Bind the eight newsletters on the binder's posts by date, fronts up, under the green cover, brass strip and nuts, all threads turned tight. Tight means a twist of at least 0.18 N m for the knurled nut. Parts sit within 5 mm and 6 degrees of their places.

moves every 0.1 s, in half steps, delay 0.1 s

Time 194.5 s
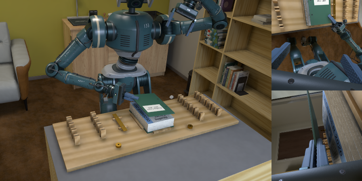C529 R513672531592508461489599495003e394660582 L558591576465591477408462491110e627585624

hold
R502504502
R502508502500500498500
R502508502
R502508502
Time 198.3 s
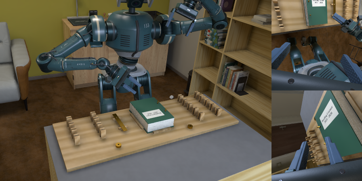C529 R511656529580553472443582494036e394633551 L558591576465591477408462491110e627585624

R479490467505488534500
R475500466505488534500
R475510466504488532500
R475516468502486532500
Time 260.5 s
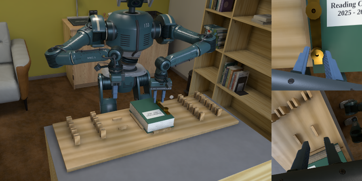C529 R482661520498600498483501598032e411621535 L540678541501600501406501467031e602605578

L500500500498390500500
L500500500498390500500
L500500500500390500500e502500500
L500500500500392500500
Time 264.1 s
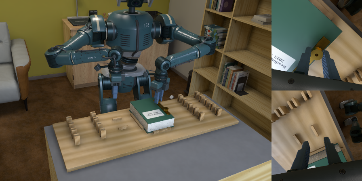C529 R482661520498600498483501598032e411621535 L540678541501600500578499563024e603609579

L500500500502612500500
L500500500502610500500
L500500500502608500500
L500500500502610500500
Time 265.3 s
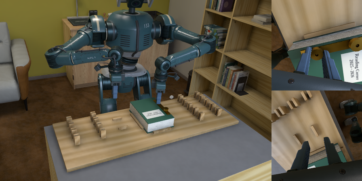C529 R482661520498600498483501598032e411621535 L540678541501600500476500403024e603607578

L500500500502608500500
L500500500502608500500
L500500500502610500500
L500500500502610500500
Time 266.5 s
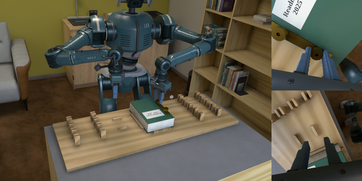C529 R482661520498600498483501598032e411621535 L540678541501600500432500573024e603605578

hold
L500500500500500500510
L500500500500500500507
hold
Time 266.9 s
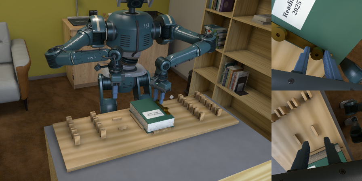C529 R482661520498600498483501598032e411621535 L540678541501600500432500574032e603605578

hold
L500500500500476500500
L500500500500432500500e500496500
L500500500500400500500
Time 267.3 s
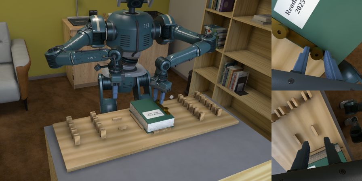C529 R482661520498600498483501598032e411621535 L540678541501600500417500555031e602605578

L500500498500392498500
L500502500500390500500
L500500500498390500500
L502500500498392500500e502498502
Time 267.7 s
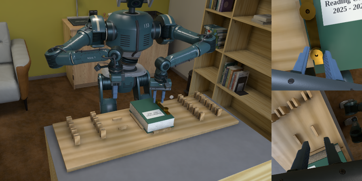C529 R482661520498600498483501598032e411621535 L540679541501600500403501476031e602606578

L500500500500390500500
L500500500500390500500
L500500500500392500500
L500500500498392500500
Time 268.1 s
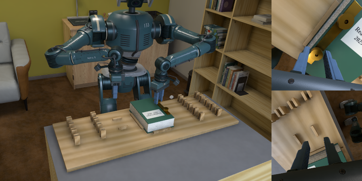C529 R482661520498600498483501598032e411621535 L540679541501600501452501412031e603606578

L500500500498392500500e500500498
L500500500500392500500
L500500500500390500500
L500500500500390500500
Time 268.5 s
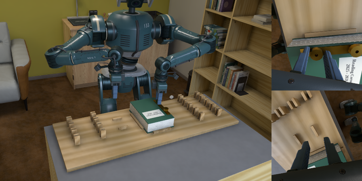C529 R482661520498600498483501598032e411621535 L540679541501600500533500405031e603607578

L500500500500392500500
L500500500500392498500e500496498
L500500500498390498500
L498500500498390500500
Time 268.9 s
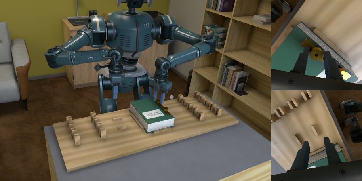C529 R482662520498600498483501598032e411621535 L540679541501600500592499460031e603607578

L500500500498392500500
L500500500500392500500
L500500500500390500500
L500500500500390500500
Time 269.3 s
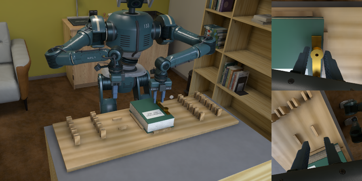C529 R482661520498600498483501598032e411621535 L540679541501600500591499541031e603609578

L500500500500390500500e500500500
L500500500498390500500
L500500500498392498500
L500500500500392500500
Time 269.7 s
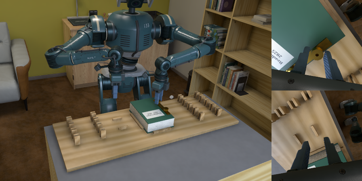C529 R482661520498600498483501598032e411621535 L540679541501600500531500595031e603609579

L500500500500390500500
L500500500500416500500e500500500
L500500500500460500500
hold
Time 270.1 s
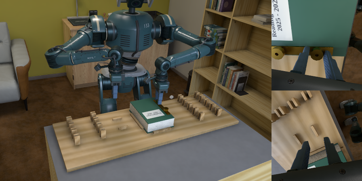C529 R482661520498600498483501598032e411621535 L540679541501600501473500596031e603610579

hold
L500500500500500500469
hold
hold
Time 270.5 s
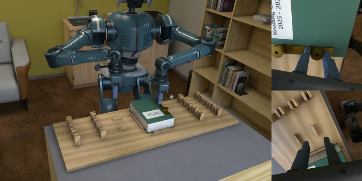C529 R482661520498600498483501598032e411621535 L540679541501600501473500596025e603610579

hold
L500500500500526500500
L500500500500570500500
L500500500500598500500
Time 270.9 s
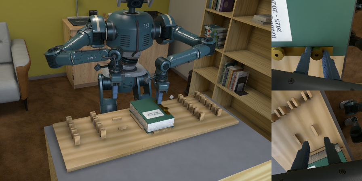C529 R482661520498600498483501598032e411621535 L540679541501600501497500600025e603610579

L500500500500608500500
L500500500500610500500
L500500500502610500500e500488498
L500500500502608500500
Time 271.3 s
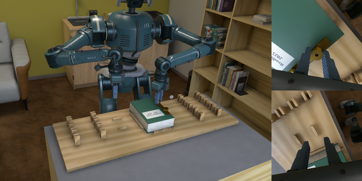C529 R482662520498600498483501598032e411622535 L540679541501600500571499570025e603608579

L500500500502608500500
L500500500502610500500
L500500500502610500500
L500500500502610500500e498490498
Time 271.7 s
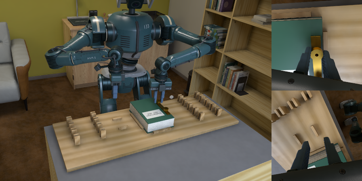C529 R482661520498600498483501598032e411622534 L540679541500600500600500495025e603608579

L500500500502608498500
L500500500500608500500
L500500500500610500500
L500500500500610500500
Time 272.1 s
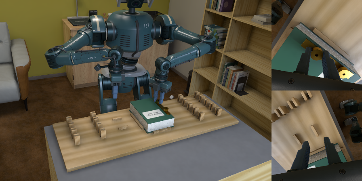C529 R482661520498600498483501598032e411621535 L540679541501600500563500423025e603607578

L500500500502608500500
L500500500502608500500
L500500500502610500500
L500500500502610500500e498490498
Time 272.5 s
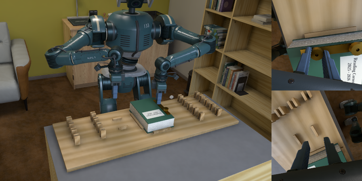C529 R482661520498600498483501598032e411621535 L540679541501600500486500401025e603607578

L500500500502610500500
L500500500502610500500
L500500500502610500500
L500500500502610500500
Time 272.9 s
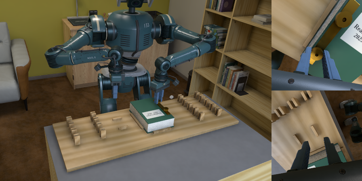C529 R482661520498600498483501598032e411621535 L540679541501600500423500436025e603606578

L500500500502608500500
L500500500502608498500
L500500500502608498500
L500500500502610498500e495492497
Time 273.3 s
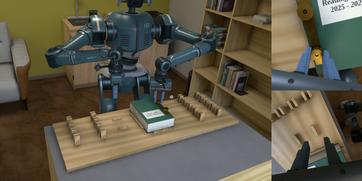C529 R482661520498600498483501598032e411621535 L540679541500600500403500522025e603606578

L500500498502610498500
L500500498500586500500
L500500500500542500500
hold
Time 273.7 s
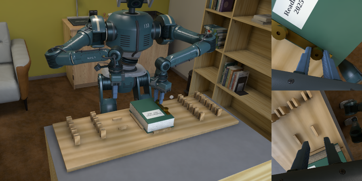C529 R482661520498600498483501598032e411621535 L540679541501600500431500572025e602605578

hold
L500500500500500500510
L500500498500500500506
hold
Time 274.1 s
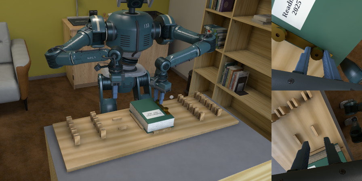C529 R482661520498600498483501598032e411621535 L540679541501600500432500574030e602605578

hold
L500500502500492500500
L500500502500454500500
L500500500500414500500
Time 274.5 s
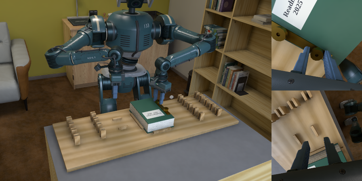C529 R482661520498600498483501598032e411621535 L540679541501600500422500562031e602605578

L500500500500394500500
L500500500500390498500e498496498
L500500500498392498500
L500500500498392500500
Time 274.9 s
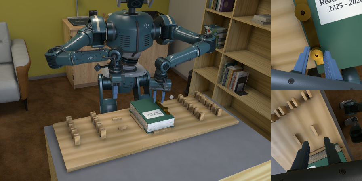C529 R482662520498600498483501598032e411622535 L540679541502600500401502486031e602605578

L500500500498390500500
L500500500500390500500
L500500500500392500500
L502500500498392500500e500498500
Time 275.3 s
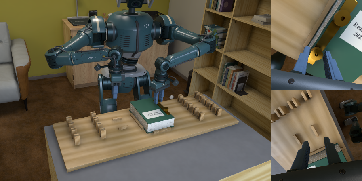C529 R482661520498600498483501598032e411621535 L540679541501600501443501418031e602607578

L500500500498390500500
L500500500500392500500
L500500500500392500500
L500500500498390500500
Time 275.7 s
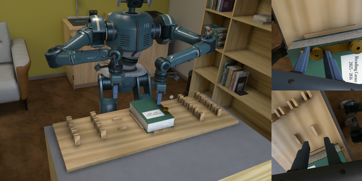C529 R482661520498600498483501598032e411621535 L540679541501600501522500403031e603607578

L500500500498390500500e502496500
L500500500500390500500
L500500500500392500500
L500500500500392500500
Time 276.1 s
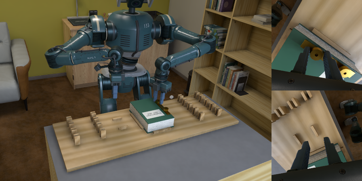C529 R482661520498600498483501598032e411621535 L540679541501600501587500450031e603607578

L500500500500390500500
L500500500500390498500
L500500500498390498500
L500500500498392500500
